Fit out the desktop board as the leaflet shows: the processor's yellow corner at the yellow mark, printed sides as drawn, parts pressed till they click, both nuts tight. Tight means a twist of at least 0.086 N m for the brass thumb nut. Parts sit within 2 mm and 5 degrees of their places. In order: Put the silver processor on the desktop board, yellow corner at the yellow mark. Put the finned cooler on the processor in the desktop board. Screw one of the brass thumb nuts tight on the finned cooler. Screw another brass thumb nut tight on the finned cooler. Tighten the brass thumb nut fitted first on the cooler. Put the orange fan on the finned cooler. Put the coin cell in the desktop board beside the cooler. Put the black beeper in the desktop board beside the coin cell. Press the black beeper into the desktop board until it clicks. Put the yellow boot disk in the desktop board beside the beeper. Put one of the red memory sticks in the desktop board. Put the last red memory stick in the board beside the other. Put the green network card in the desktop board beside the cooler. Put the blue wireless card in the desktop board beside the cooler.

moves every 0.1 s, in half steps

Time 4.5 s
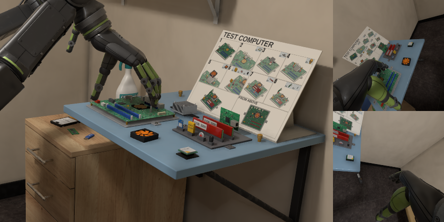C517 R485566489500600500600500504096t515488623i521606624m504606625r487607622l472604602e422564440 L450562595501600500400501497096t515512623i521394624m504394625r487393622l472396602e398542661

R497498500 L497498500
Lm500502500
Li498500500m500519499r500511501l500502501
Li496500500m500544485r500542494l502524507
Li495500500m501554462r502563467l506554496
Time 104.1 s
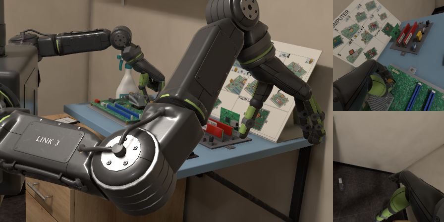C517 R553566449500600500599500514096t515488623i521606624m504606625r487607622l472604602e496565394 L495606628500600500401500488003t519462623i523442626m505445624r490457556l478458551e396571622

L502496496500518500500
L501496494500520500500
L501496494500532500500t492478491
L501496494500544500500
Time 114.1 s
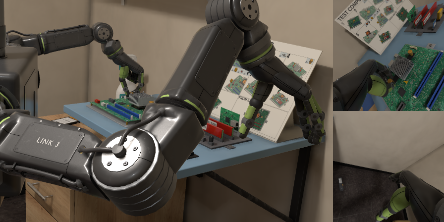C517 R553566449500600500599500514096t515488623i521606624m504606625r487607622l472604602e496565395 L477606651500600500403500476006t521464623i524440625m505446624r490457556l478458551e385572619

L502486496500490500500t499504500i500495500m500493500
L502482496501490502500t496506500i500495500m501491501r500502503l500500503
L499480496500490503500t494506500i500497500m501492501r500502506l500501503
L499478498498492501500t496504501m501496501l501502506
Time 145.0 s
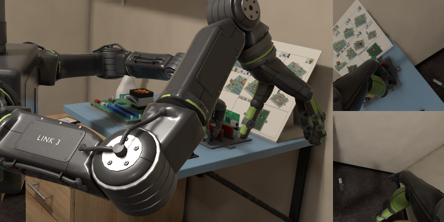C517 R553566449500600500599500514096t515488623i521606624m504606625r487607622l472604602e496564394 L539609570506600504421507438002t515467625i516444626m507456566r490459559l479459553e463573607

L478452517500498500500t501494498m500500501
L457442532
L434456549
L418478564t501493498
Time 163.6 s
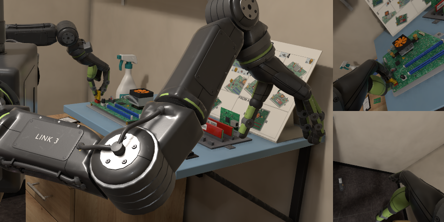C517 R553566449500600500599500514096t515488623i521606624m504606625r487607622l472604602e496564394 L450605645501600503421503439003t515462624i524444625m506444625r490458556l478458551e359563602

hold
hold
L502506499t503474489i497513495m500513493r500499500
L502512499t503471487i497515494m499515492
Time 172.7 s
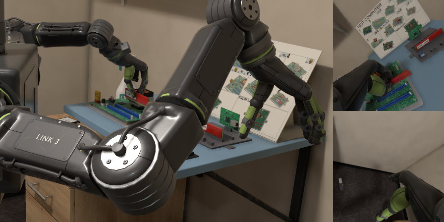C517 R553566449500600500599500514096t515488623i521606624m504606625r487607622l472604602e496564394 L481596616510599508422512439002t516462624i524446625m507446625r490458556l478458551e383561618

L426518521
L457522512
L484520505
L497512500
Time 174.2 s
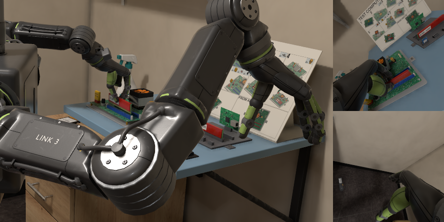C517 R553566449500600500599500514096t515488623i521606624m504606625r487607622l472604602e496564394 L471602619509599507421512439002t516462624i524446625m507446625r490458556l478458551e370559611

hold
L500500500497500502500
L500504503495498504500
L502506506494498505500
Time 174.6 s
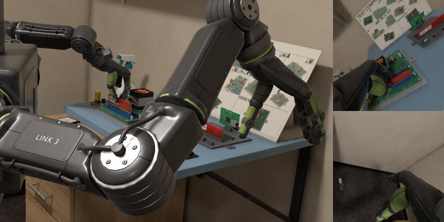C517 R553566449500600500599500514096t515488623i521606624m504606625r487607622l472604602e496564394 L470603619507600505422509438002t516462624i524446625m507446625r490458556l478458551e371559611

L502506503494500505500
L501506502
L500506500
L499508498
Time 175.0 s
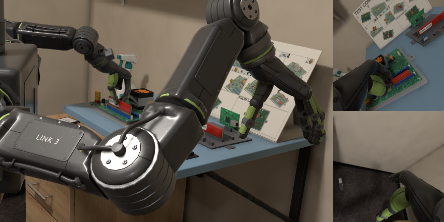C517 R553566449500600500599500514096t515488623i521606624m504606625r487607622l472604602e496564394 L471605620506600502421506438002t516462624i524446625m507446625r490458556l478458551e372558612

L500508497
hold
Li498508497r499499499
hold
hold
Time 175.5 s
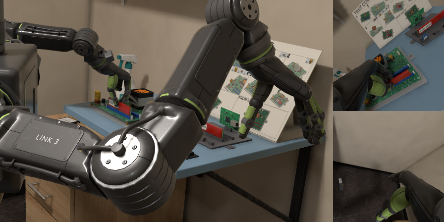C517 R553566449500600500599500514096t515488623i521606624m504606625r487607622l472604602e496564394 L471606620506600502421506439002t516463624i524446625m507446625r489457556l478458551e372558612

L500506500t503476489i497511495m498512493
L500512500t504474488i497512495m498513493
L500518500
L500522500
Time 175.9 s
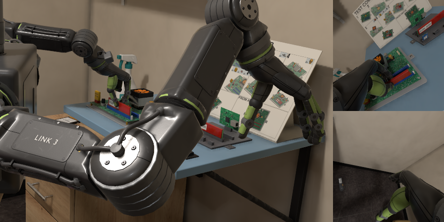C517 R553566448500600500599500514096t515488623i521606624m504606625r487607622l472604602e496564394 L470607620507600503421507439001t516462624i524446625m508446624r489457556l478458551e371558611

L502524499
Lt502475488i497513494m497512494
L502516499497500502500
L502508499
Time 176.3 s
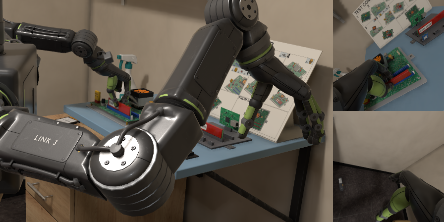C517 R553566448500600500599500514096t515488623i521606624m504606625r487607622l472604602e496564394 L471607620507600502422507438001t515462623i524447625m508446624r489457556l478458551e371558611

L502500499
L502496499
L502494499
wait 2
Lt501486495i498506497m498506497
L502494499t500499500i500500501m500501500
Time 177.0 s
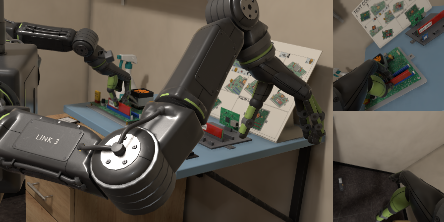C517 R553566449500600500599500514096t515488623i521606624m504606625r487607622l472604602e496564394 L471606620506600502421506438002t516463623i525447625m507446625r489457556l478458551e372558612

L502492499t500502500i500498500m501498500
L500488497t500503500i500496500m501496500
L499482498t500509499i501488499m501488499r500501502l500500501
L500478497t500512500i500487500m499487500r501504503l500500503
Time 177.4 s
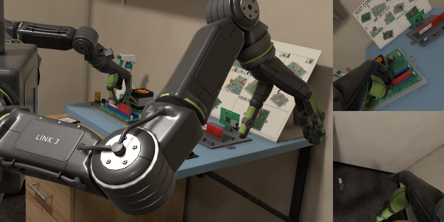C517 R553566449500600500599500514096t515488623i521606624m504606625r487607622l472604602e496564394 L471604620506600502421506438012t515468624i525441625m508441625r489457556l478458551e371558611

L516474491t500507500i499491500r500501505l501501503
L537470482t500502501m498497501r500501504l501502505
L566478468501500502500r500499505l501501503
L589488456l500500503
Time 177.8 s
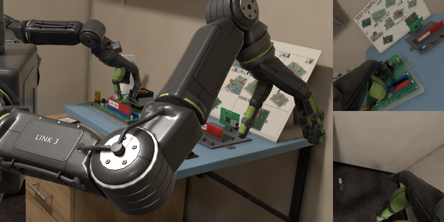C517 R553566449500600500599500514096t515488623i521606624m504606625r487607622l472604602e496564394 L478599616506600502421506438028t515475624i524432625m506432625r490459562l478460556e381560617

L602496449503500500500r500500503l500500502
L602498449r500500502
L600498450502500499500
L599498448r500501501l501500501e637536502
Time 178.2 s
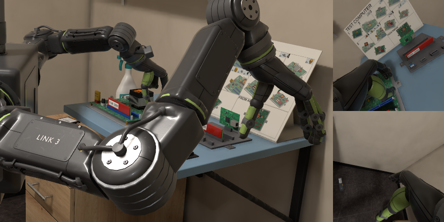C517 R553566449500600500599500514096t515488623i521606624m504606625r487607622l472604602e496564394 L501598606506600503422506438028t515475624i524432625m506432625r490459565l478460558e412568624

L599498448503500498500e627528490
L599498448l500501501e622522479
L599500448l500501501e620518467
L597498450502500499500
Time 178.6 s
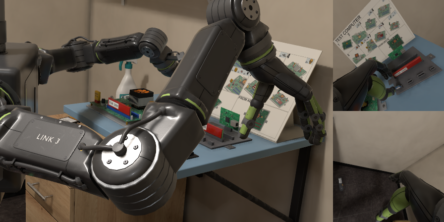C517 R553566449500600500599500514096t515488623i521606624m504606625r487607622l472604602e496564394 L523599595506600504422507438028t515475624i524432625m506432625r490460566l478461560e439573620

L590500453
L579506458503500498500
L554514472
L526516485
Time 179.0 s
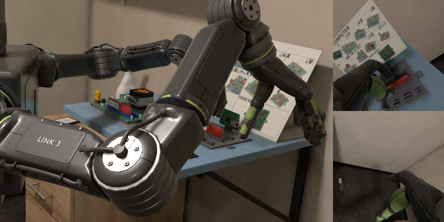C517 R553566449500600500599500514096t515488623i521606624m504606625r487607622l472604602e496564394 L540600586506600505422508438028t515475624i524432625m506432625r490460566l479461560e457575611

L508512494
L500506500
L498502501
hold
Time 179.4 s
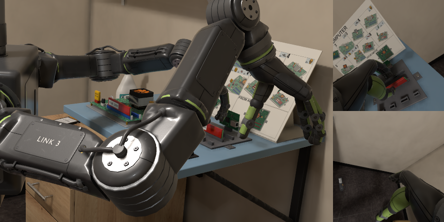C517 R553566449500600500599500514096t515488623i521606624m504606625r487607622l472604602e496564394 L541602586507600505422509438028t515475624i524432625m506432625r490460566l479461560e457576611

hold
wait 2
L496498501
hold
hold
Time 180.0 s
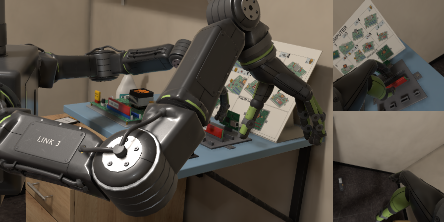C517 R553566449500600500599500514096t515488623i521606624m504606625r487607622l472604602e496564394 L541603586507600505422509438028t515475624i524432625m506432625r490460566l479461560e457576611

L497498500
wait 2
L498504497t500495500i500504500m500505500
L498512497
L496520498t500495500i500504500m500505500
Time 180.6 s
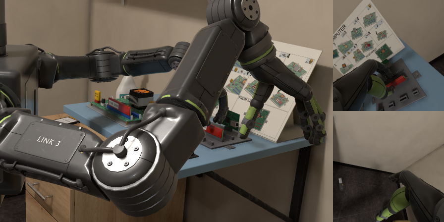C517 R553566449500600500599500514096t515488623i521606624m504606625r487607622l472604602e496564394 L541605585507600505422509438020t515471624i524435625m506436625r490460566l479461560e457577611

L497522500t500495500i500504500m500505500
L499516498i500504500m500505500
L499510498t500495500i500504500m500505500
Lt499495500i500504500m500505500
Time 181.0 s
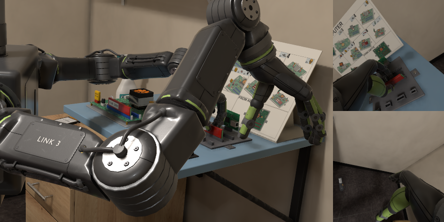C517 R553566449500600500599500514096t515488623i521606624m504606625r487607622l472604602e496564394 L541608585507600505422509438009t515465625i524440625m506442626r490460566l479461560e456579611

Lt499495500i500504500m500505500
Lt500495500i500505500m500501500
Lt500500499i500505500m500500499
Lt500498499i500502500m500502499
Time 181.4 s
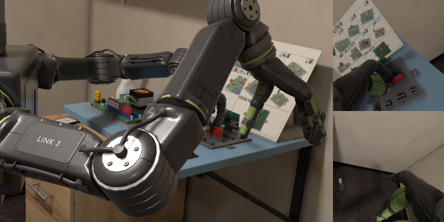C517 R553566449500600500599500514096t515488623i521606624m504606625r487607622l472604602e496564394 L541608585507600505422509438005t515463625i524444626m506443626r490460566l479461560e456579611

Lt501490497i499503499m500506498l500500499
Lt502483494i498506497m499509496r500500497l501500497
L497498500t502478492i498509496m499511495
Li498509496r500500497l501499497
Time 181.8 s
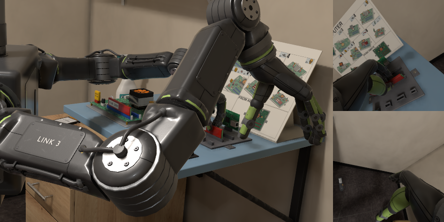C517 R553566449500600500599500514096t515488623i521606624m504606625r487607622l472604602e496564394 L541608585507600505422509438002t515461624i524444625m506444626r490460563l479461557e456579611

Lt502480492r500500497l501499497
Lr500500497
L499494498r500500497l500500498
L499488498
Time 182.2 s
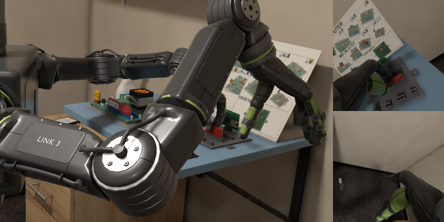C517 R553566449500600500599500514096t515488623i521606624m504606625r487607622l472604602e496564394 L541608585507600505422509438002t515461624i524444625m507444626r490460560l479460554e456579611

L497480500r500499497l500500498
L494468502
L474450509
L450440517m499511494r500499499l500499499e468472521
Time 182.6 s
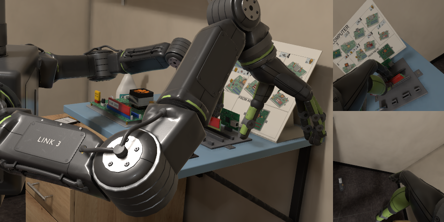C517 R553566449500600500599500514096t515488623i521606624m504606625r487607622l472604602e496564394 L537600587507600505422509438002t515461624i524444625m507444626r490459557l479460552e455577612

L423454528e439474536
L404478535
L395494544r499499499l500499499
L396496548
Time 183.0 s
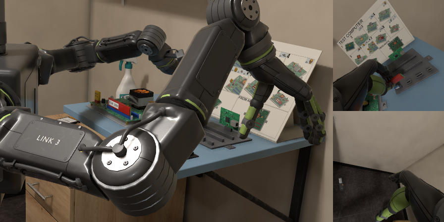C517 R553566449500600500599500514096t515488623i521606624m504606625r487607622l472604602e496564394 L517596595508600506422509438002t515461624i524444625m507444626r490458556l478459551e438573621

L400498553
L403498558
L404498559
L406498561498502501500
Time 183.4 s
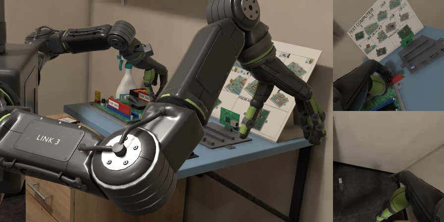C517 R553566449500600500599500514096t515488623i521606624m504606625r487607622l472604602e496564394 L496596608507600506422509439002t515461624i524444625m507444626r490458556l478458551e409567624

L409504558
L414510555
L439518538e413484470
L468524521e454492482
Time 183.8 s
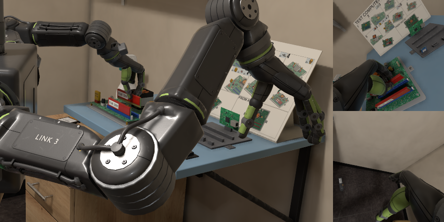C517 R553566449500600500599500514096t515488623i521606624m504606625r487607622l472604602e496564394 L480599618507600505421509439002t515461624i524444625m507444626r490458556l478458551e383560618

L490520507e482498493
L497512500e493496498
Le500500500
L499500498
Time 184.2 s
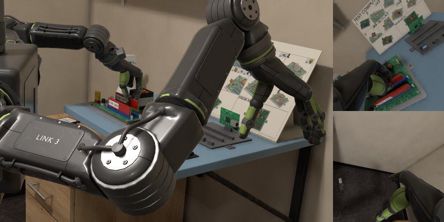C517 R553566449500600500599500514096t515488623i521606624m504606625r487607622l472604602e496564394 L479602618507600505421509439002t515461624i524444625m507444626r490458556l478458551e381560617

hold
L500498500
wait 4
L500498497
L502498496
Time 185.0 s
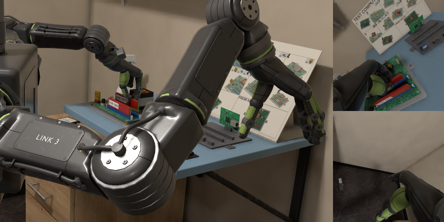C517 R553566449500600500599500514096t515488623i521606624m504606625r487607622l472604602e496564394 L479602618507600505421508439002t515461624i524444625m507444626r490458556l478458551e381560617

hold
hold
hold
L501500502500500503500
L502504503499502506500
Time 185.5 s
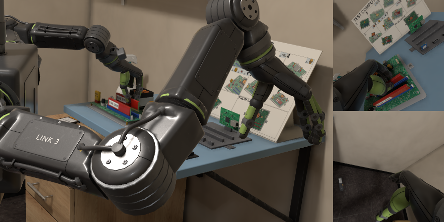C517 R553566449500600500599500514096t515488623i521606624m504606625r487607622l472604602e496564394 L480602618506600505421508439002t515461624i524444625m507444626r490458556l478458551e382560617

L504506502498502507500
L501506502
L500506500500500503500
L500506500
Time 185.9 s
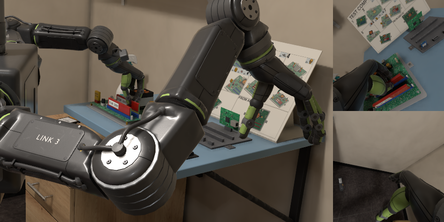C517 R553566449500600500599500514096t515488623i521606624m504606625r487607622l472604602e496564394 L480604619503600503420504440002t515461624i524444625m507444626r490458556l478458551e383560618

L500506500
L499506498
L499502498500500500500
hold
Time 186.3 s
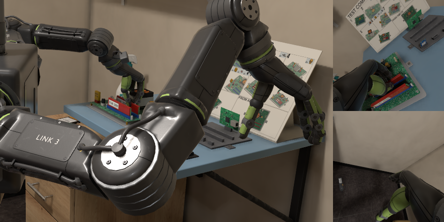C517 R553566449500600500599500514096t515488623i521606624m504606625r487607622l472604602e496564394 L480606619502600503420504440002t515461624i524444625m507444625r490458556l478458551e384560618

hold
L500506500t502475489i497513494m499513493r500499500
L500512500t503474488m499514493
L499518498t503473488i497513494
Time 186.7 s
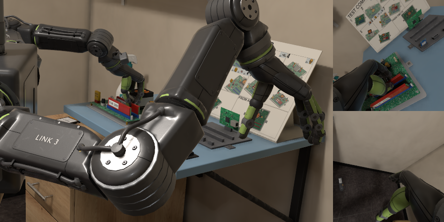C517 R553566449500600500599500514096t515488623i521606624m504606625r487607622l472604602e496564394 L480606619503600504420505440001t515461624i523445625m508445625r490457556l478458551e384560618

L499522498
L499522498
Lt503472487i498512495
L500516500
L500508500
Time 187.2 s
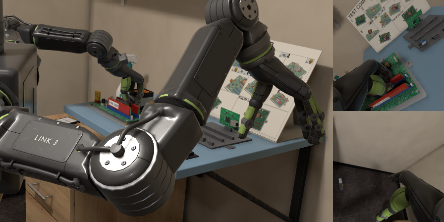C517 R553566448500600500599500514096t515488623i521606624m504606625r487607622l472604602e496564394 L480607619503600504420505440001t515461624i524445625m509445625r490457556l478458551e383560618

L500500500
L500496497
L500494497
hold
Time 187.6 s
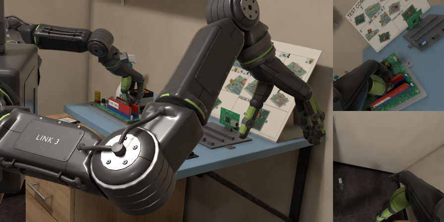C517 R553566449500600500599500514096t515488623i521606624m504606625r487607622l472604602e496564394 L480606619502600503420504440001t516461624i524445625m509445625r490457556l478458551e384560618

hold
Lt502479491i497509496m497511494
L500494497t500493498i499503499m499504499
L500490497t500501500i500499500m500499500
L500488497t500503500i501497500m501497500
L500480497t500504500i501495500m501495499
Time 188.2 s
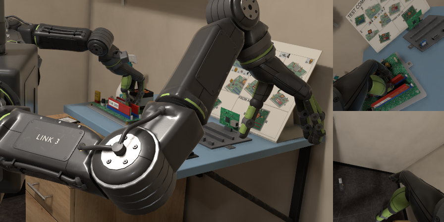C517 R553566449500600500599500514096t515488623i521606624m504606625r487607622l472604602e496564394 L480605619502600503420504440006t515464625i524443625m509443626r490457556l478458551e384560618

L502474499t500510499i500489500m500489499r500500503l500502504
L508460497t500509500i500493501m498492500r500501504l500501503
L524448495t500506500i499496500r500502507l501502506
L558452487m498499500l501501504
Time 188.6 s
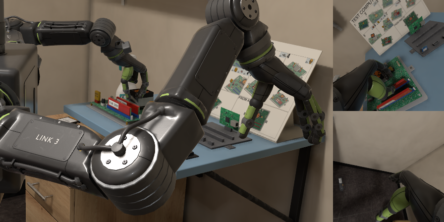C517 R553566449500600500599500514096t515488623i521606624m504606625r487607622l472604602e496564394 L483597619503600503420504440024t515473624i524434626m508434625r490459561l478460555e387561619

L587466480502500499500m498500500r500499503l500500503
L605482476r500500502l500500502
L608494474502498499500
L608498474502498496500e624528499
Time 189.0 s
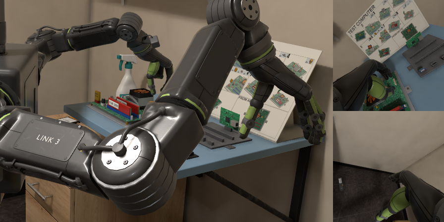C517 R553566449500600500599500514096t515488623i521606624m504606625r487607622l472604602e496564394 L504593614503600504421504439025t515473624i524434625m506433625r490459565l478461559e414568624

L608498474r500501501l501500501e616520488
L608498474
L608498474503500498500r500500501
L606498475
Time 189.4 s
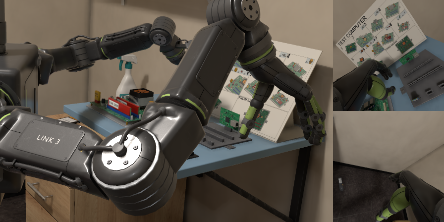C517 R553566449500600500599500514096t515488623i521606624m504606625r487607622l472604602e496564394 L528593609504600504421506439025t515473624i524434625m506433625r490460566l479461560e439572620

L606498475502500496500
L600502477
L593504480502500496500
L565508486
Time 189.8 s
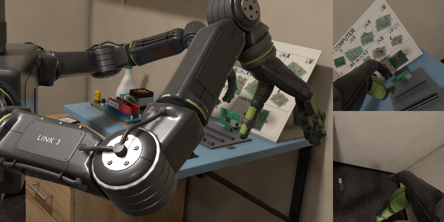C517 R553566449500600500599500514096t515488623i521606624m504606625r487607622l472604602e496564394 L551593604505600505421507439025t515473624i524434625m506433625r490460566l479461560e459573610

L535512494502500496500
L512510499
L502508499
Le497496502
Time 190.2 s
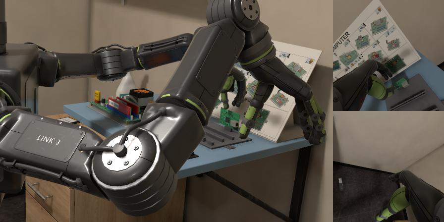C517 R553566449500600500599500514096t515488623i521606624m504606625r487607622l472604602e496564394 L555596603507600505421509439025t515473624i524434625m506433625r490460566l479461560e463574607

hold
hold
hold
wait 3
L496496501
